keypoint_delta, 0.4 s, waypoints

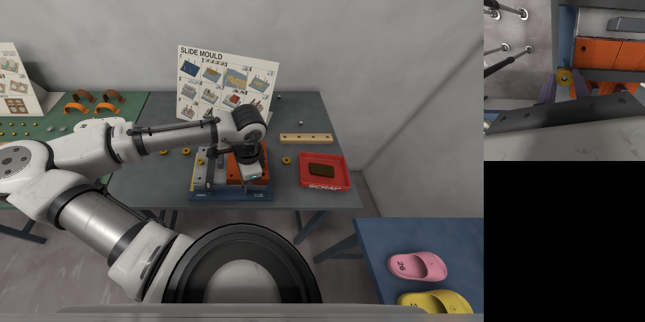R 12 502 293, 0 100 1, -28 -1 96, 31. Base. Head 0 54. Camera 608, 0 81 58, 100 0 0

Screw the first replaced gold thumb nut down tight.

R500501499473500533527500467 B500500500 E499500
